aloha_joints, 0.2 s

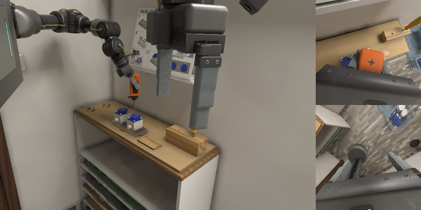R joints -27 136 36 114 -71 36 145, 441 -396 467, 0 0 -100, 0 -100 0, 110. L joints 92 59 -98 115 -64 -25 137, 567 367 270, 52 -3 -86, -5 -100 0, 42. Torso joints 914. Base. Camera 316 -661 570, 32 88 -35, 95 -32 5
[1.613, 1.034, -1.706, 2.003, -1.115, -0.439, 2.400, 0.38, -0.476, 2.370, 0.635, 1.987, -1.247, 0.622, 2.531, 1.00, 0.914, 0.000, 0.000, 0.000]

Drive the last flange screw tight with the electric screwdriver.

[1.609, 1.034, -1.708, 1.998, -1.111, -0.438, 2.394, 0.29, -0.477, 2.372, 0.635, 1.985, -1.247, 0.623, 2.531, 1.00, 0.914, 0.000, 0.000, 0.000]
